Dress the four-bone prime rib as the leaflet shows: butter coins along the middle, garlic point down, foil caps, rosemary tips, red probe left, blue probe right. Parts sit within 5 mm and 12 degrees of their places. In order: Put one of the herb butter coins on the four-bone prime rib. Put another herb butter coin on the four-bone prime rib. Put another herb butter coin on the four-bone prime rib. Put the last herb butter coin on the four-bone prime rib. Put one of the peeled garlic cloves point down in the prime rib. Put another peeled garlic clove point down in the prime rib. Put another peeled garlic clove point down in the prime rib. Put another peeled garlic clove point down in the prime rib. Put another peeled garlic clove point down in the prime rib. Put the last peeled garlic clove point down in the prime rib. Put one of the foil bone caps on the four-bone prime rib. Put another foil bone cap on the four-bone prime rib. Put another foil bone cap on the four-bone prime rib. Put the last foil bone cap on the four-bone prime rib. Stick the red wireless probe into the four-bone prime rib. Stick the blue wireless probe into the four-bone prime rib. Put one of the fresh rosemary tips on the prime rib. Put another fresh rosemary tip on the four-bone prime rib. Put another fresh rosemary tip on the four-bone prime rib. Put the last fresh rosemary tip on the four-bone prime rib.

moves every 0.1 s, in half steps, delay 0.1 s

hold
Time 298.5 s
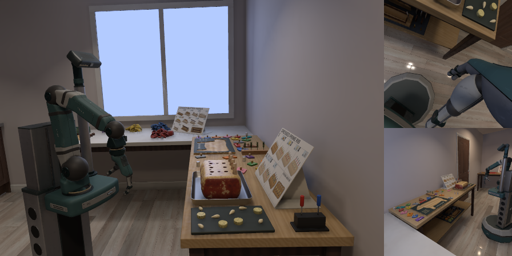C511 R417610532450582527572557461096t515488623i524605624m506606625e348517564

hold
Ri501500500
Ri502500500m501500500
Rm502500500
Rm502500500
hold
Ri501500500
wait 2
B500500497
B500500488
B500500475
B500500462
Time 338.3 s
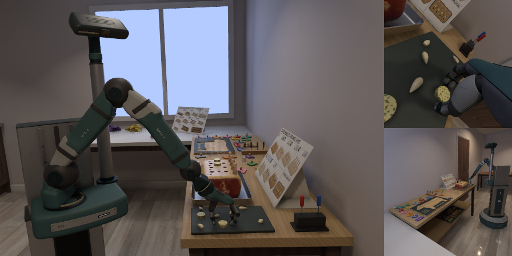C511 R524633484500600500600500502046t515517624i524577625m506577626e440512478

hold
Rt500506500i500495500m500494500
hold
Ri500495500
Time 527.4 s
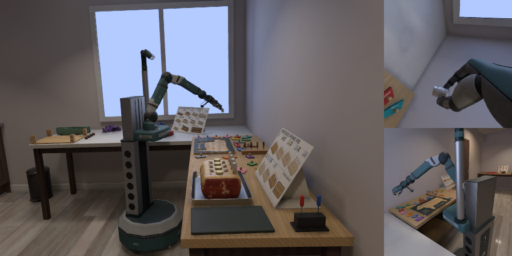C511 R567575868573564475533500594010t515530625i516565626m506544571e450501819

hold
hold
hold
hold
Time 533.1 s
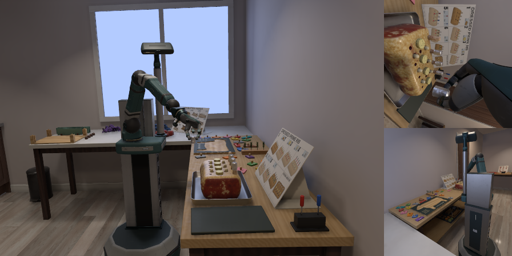C511 R499575576495564424600500494010t515530625i516565626m506544571e420500672

B575500500
B575500500
B575500499
B575500499
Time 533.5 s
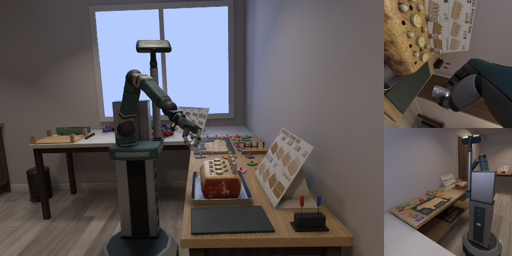C511 R497575544495565424600500494010t515530625i516565626m506544571e419500639

B575500500
B575500500
B574500500
B572500500
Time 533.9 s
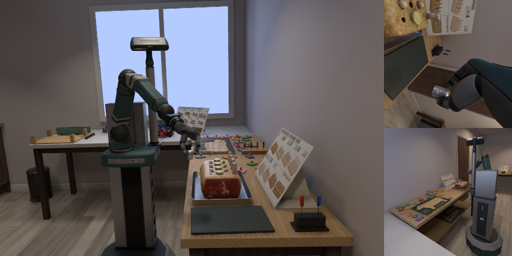C511 R495575511495564424600500493010t515530625i516565626m506544571e417500607

B570500499
B568500499
B566500500
B564500500
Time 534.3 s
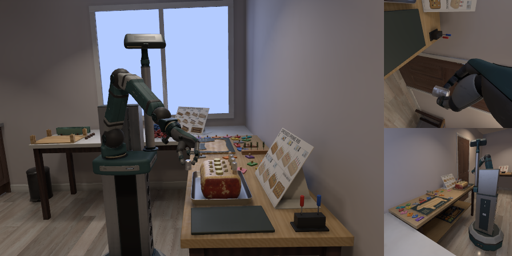C511 R494575481495565424600500493010t515530625i516565626m506544571e415500577

B561500500
B557500500
B554500500
B551500499
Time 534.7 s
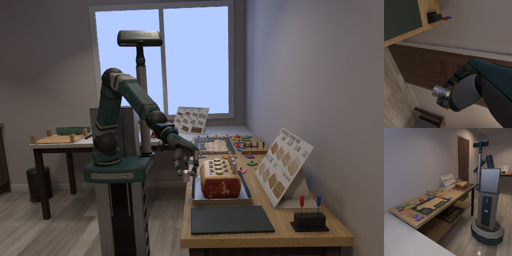C511 R492575455495565424600500493010t515530625i516565626m506544571e413500552

B547500499
B543500500
B538500500
B534500500
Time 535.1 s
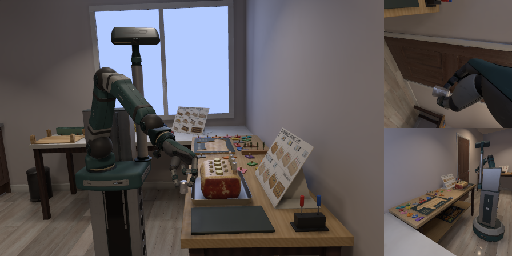C511 R491575435495565424600500493010t515530625i516565626m506544571e412500533

B530500500
B525500500
B520500500
B516500500
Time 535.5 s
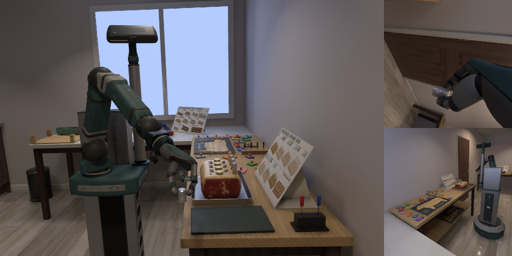C511 R490575423495565424600500493010t515530625i516565626m506544571e412500522

B511500500
B506500500
B501500505
B500500518
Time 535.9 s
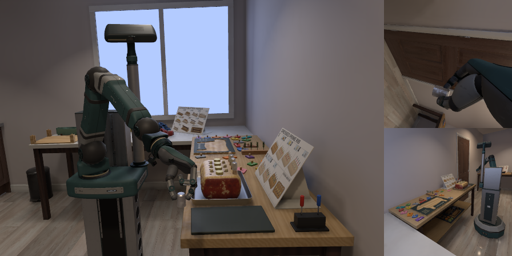C511 R490575419495565424600500493010t515530625i516565626m506544571e412500519

R501500502 B500500536
B500500551
R501500503 B499500560
B500500559
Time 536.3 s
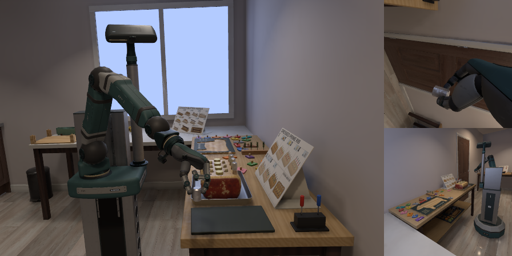C511 R506575432504565424600500505010t515530625i516565626m506544571e417500522

B500500551
R499500497500500500500 B500500536
B500500518
R498498499
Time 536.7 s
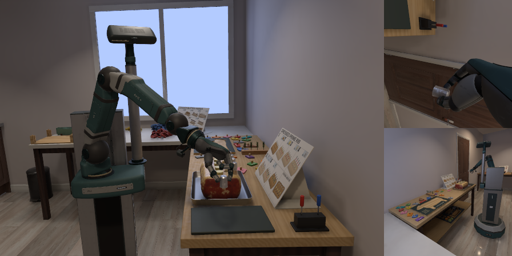C511 R522575449514564425598500518010t515530625i516565626m506544571e421500526

R497500496
hold
hold
R501500514500498500500
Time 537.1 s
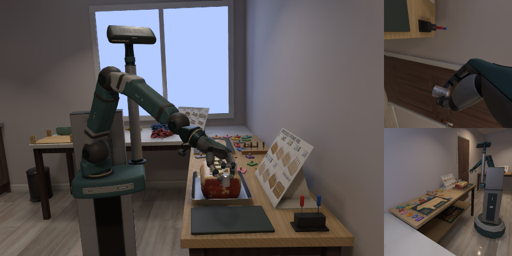C511 R522575449514564425598500518010t515530625i516565626m506544571e421500526

R504500530500494500500
R509498550500492500500
R510500569500488500500
R513500585500486500500
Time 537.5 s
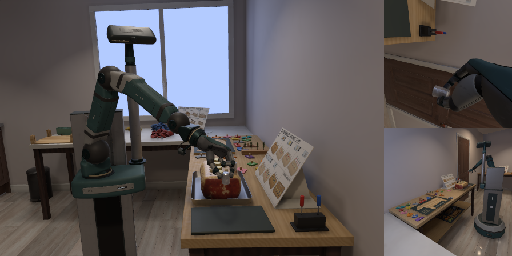C511 R523575457518564425597500523010t515530625i516565626m506544571e419499529

R515500597500484500500
R516500603500482500500
R518500604502480501500
R518500604502480501500
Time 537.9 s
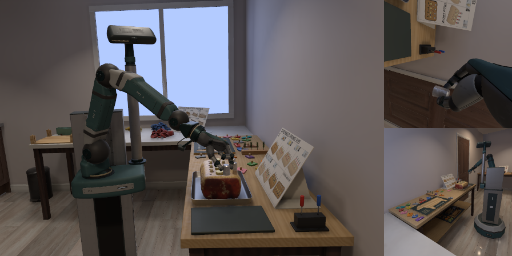C511 R526575477527564428594500535010t515530625i516565626m506544571e415496536

R517500605502480501500
R517500605500480500500
R517500605500480500500
R518500604500480500500
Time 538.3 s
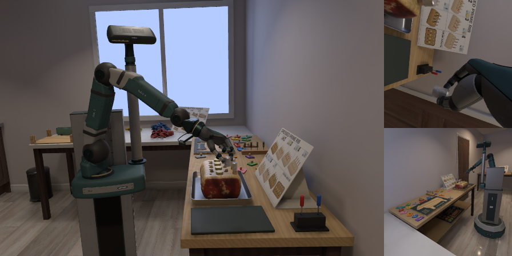C511 R530575499537564433587500549010t515530625i516565626m506544571e412495540

R517502605502480501500
R517500605502480501500
R515500604501480498500
R515500604501480498500
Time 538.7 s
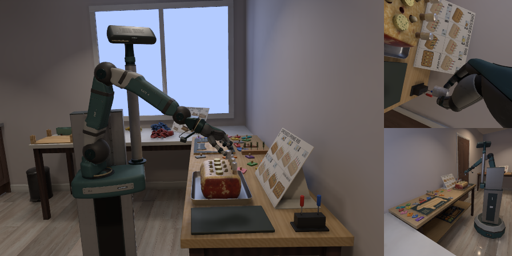C511 R534575521547564439579500561010t515530625i516565626m506544571e412495544

R517502605500478500500
R517508605500478500500
R518512604502480501500
R516514603502480501500
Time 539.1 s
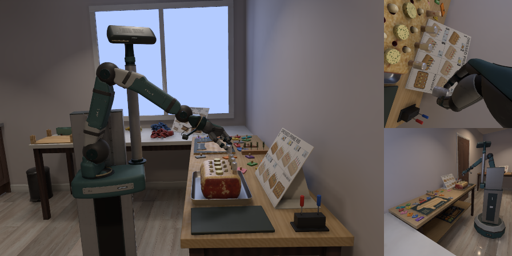C511 R537576542555564447569500572010t515530625i516565626m506544571e415495547

R515518604500480500500
R515522604501480498500
R516524603501482498500
R515526602502482501500
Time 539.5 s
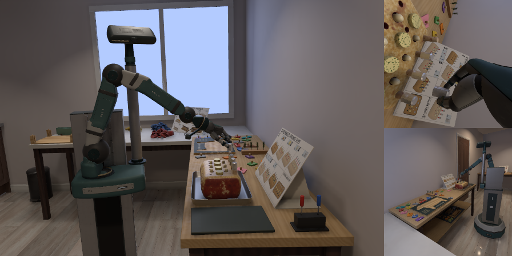C511 R541580564562564455558500581010t515530625i516565626m506544571e421498551

R515526602500482500500
R515526602500482500500
R514524599501484498500
R511518579501488498500
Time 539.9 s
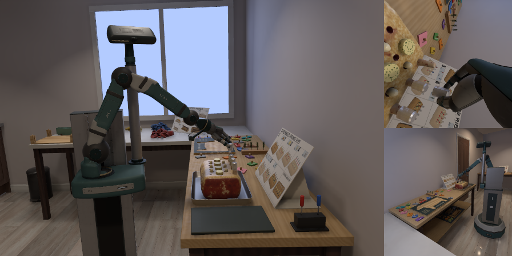C511 R545586585567564464547501588010t515530625i516565626m506544571e428501557

R506512556500492500500
R500506532
R499502513500498500500
hold
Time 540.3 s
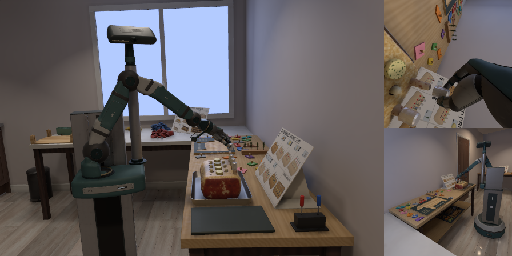C511 R547588595569565468542500591010t515530625i516565626m506544571e431503560

hold
hold
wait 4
R497504501
R496512500
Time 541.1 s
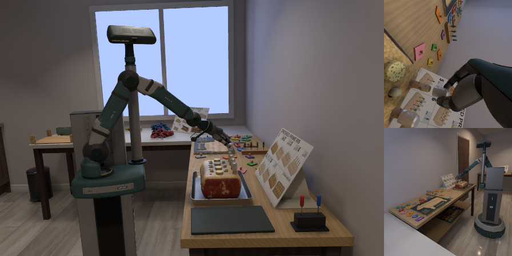C511 R546588595569565468542500591010t515530625i516565626m506544571e431503560

R496522498
R498530499
R500534500
R500534500
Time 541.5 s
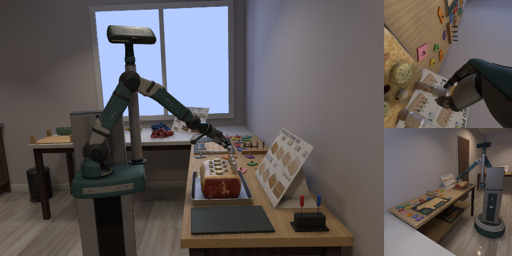C511 R546594595569565468542500591010t515530625i516565626m506544571e433505561

R500526500
R498514499t500502499i500498499m500500499
R498506499t500501500i500499500m500500499
Rt500499500i500501500m500500501
